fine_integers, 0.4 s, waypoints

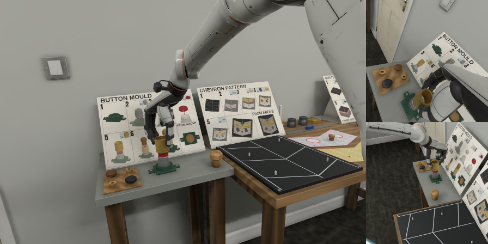R 753 -113 118, -1 -1 -100, 99 17 -1, 41, tips 21 30 176, 34 92 178, 9 92 178, -15 60 79, -31 60 72. Camera 117 244 373, 78 -57 -26, -60 -80 -6
75273,-11334,11763,-20207,-24044,127,4081,2116,3002,17645,3412,9221,17810,904,9205,17760,-1451,6012,7929,-3149,5984,7197

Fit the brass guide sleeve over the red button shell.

75085,-11333,11183,-20201,-24045,117,2616,2333,5600,17039,3195,7861,17428,854,7935,17284,-1484,6048,7909,-3089,5980,7177
